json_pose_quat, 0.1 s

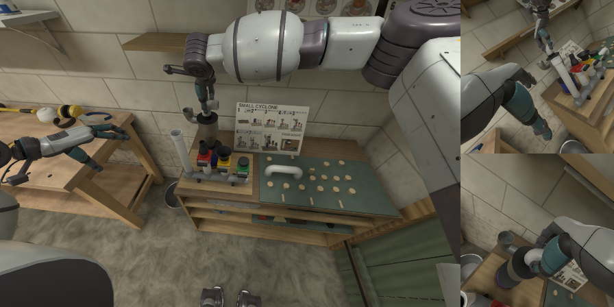R 697 175 389, 0 2 -100, 100 3 0, 31, tips 21 31 153, 29 83 155, 6 83 154. L 444 482 335, 36 -20 -91, -79 45 -41, 119, tips 21 14 152, 30 -130 154, 6 -130 154. Base. Camera 120 9 755, 65 7 -75, 11 -99 0
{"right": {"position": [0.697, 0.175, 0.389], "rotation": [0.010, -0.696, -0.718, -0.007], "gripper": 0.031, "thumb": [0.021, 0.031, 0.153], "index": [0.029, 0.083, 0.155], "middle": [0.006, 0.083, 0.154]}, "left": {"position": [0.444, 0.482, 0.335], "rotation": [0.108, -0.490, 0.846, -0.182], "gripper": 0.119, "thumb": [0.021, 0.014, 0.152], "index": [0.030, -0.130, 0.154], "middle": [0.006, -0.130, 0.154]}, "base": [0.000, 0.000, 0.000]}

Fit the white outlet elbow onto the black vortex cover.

{"right": {"position": [0.697, 0.175, 0.377], "gripper": 0.016, "thumb": [0.024, 0.057, 0.146], "index": [0.029, 0.064, 0.149], "middle": [0.006, 0.075, 0.151]}, "left": {"position": [0.444, 0.482, 0.334]}}
